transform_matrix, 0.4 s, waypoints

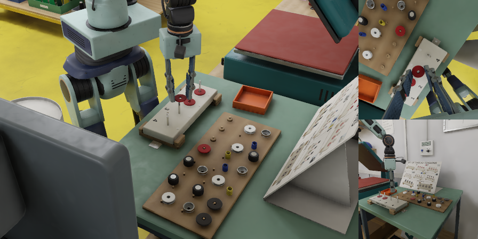R 445 -33 120, 0 -1 -100, -40 -92 1, 35. Base. Camera 1208 -640 771, -62 49 -61, 63 78 -1
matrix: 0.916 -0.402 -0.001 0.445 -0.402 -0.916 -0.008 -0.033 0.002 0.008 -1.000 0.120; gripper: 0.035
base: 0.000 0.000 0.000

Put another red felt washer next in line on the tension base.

matrix: 0.916 -0.401 -0.002 0.434 -0.401 -0.916 -0.009 -0.027 0.001 0.009 -1.000 0.113; gripper: 0.030
